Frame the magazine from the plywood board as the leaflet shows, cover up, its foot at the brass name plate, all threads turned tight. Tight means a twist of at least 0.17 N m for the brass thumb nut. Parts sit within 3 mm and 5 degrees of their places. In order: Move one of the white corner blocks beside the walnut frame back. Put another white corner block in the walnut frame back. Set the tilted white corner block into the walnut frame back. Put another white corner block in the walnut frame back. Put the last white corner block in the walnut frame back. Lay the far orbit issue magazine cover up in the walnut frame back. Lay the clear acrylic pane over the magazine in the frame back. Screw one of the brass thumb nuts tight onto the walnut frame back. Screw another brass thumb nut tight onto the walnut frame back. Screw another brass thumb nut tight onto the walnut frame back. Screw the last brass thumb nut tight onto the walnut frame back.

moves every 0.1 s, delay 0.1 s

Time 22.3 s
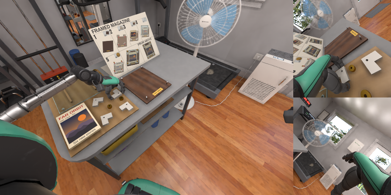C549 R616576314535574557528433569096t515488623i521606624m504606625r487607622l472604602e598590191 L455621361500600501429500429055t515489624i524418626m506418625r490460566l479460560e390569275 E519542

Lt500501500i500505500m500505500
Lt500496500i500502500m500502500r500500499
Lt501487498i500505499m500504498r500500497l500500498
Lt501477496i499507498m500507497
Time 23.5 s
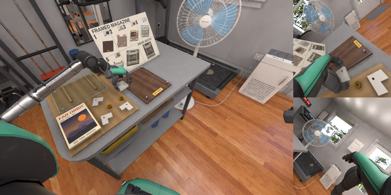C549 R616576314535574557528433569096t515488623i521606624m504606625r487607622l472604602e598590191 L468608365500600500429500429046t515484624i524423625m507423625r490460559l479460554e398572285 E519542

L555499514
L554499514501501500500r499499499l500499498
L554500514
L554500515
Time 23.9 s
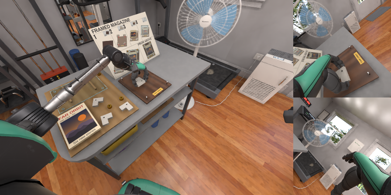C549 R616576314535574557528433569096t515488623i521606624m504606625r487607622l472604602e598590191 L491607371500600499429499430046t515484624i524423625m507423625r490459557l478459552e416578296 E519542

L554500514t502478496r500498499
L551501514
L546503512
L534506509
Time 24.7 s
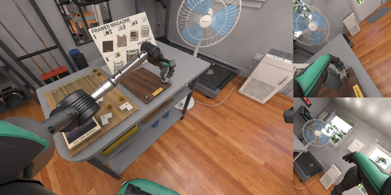C549 R616576314535574557528433569096t515488623i521606624m504606625r487607622l472604602e598590191 L524610379499600500428499430018t517466621i523433624m506433623r490457556l478458551e445577306 E519542

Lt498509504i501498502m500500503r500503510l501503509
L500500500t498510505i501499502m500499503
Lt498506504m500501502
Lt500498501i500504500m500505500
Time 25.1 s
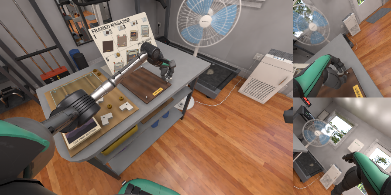C549 R616576314535574557528433569096t515488623i521606624m504606625r487607622l472604602e598590191 L524611380500600500428500430017t515467623i523435625m506436625r490460564l479461558e445577306 E519542

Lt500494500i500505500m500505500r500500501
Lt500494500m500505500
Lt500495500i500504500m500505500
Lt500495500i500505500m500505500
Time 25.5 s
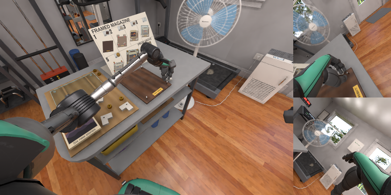C549 R616576314535574557528433569096t515488623i521606624m504606625r487607622l472604602e598590191 L524611380500600500428500430008t515463625i524440625m506442625r490460566l479461560e445577306 E519542

Li500503500m500503500
L492496497500501500500t500508500i500495500m500492500
L480491493500504500500t500515500i500488500m500486500
L465490490500506500500t500519500i500483500m500482500
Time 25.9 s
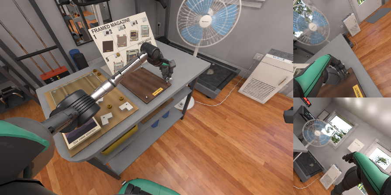C549 R616576314535574557528433569096t515488623i521606624m504606625r487607622l472604602e598590191 L523610379500600500428500430003t515461625i524443625m506444625r490460566l479461560e444578306 E519542

L455494487500508500500t500519500i500482500m500482500
L450498485499509500500t500516500i500485500m500485500
L449500484499509500500
L448500484499509500500
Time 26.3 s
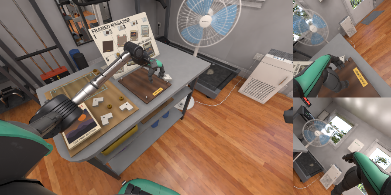C549 R616576314535574557528433569096t515488623i521606624m504606625r487607622l472604602e598590191 L506608374500600501421500438048t515484625i524421625m506421626r490460566l479461560e429579302 E519542

L448500484499509500500
L448500484499509500500
L448500485500509500500
L448500485500510501500
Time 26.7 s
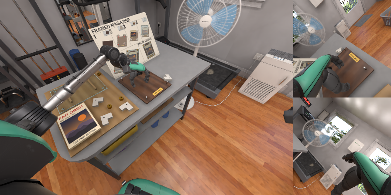C549 R616576314535574557528433569096t515488623i521606624m504606625r487607622l472604602e598590191 L485608368500600501414500448057t515489625i524418625m506417625r490460566l479461560e411577294 E519542

L449500485499510501500
L449500484499509500500
L448500484499509500500
L448500485499509500500
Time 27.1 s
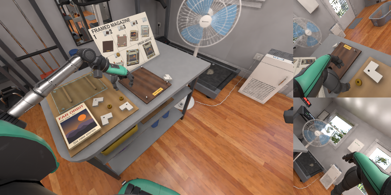C549 R616576314535574557528433569096t515488623i521606624m504606625r487607622l472604602e598590191 L462608361500600501408500462057t515489625i524418625m506417625r490460566l479461560e393568282 E519542

L448500485499509500500
L450501485499509500500
L453502486499509501500
L463505489499507501500
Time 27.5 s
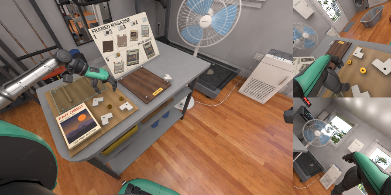C549 R616576314535574557528433569096t515488623i521606624m504606625r487607622l472604602e598590191 L443608355500600501404501472057t515489625i524418625m506417625r490460566l479461560e386562275 E519542

L476510493499504500500
L488510496499502500500
L495505499
L498501500
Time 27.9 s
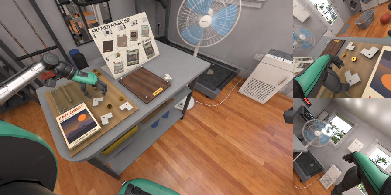C549 R616576314535574557528433569096t515488623i521606624m504606625r487607622l472604602e598590191 L433611352501600500402501479057t515489625i524418625m506417625r490460566l479461560e385562271 E519542

hold
hold
L500501500
L499509500500502500500
L499518500501504501500
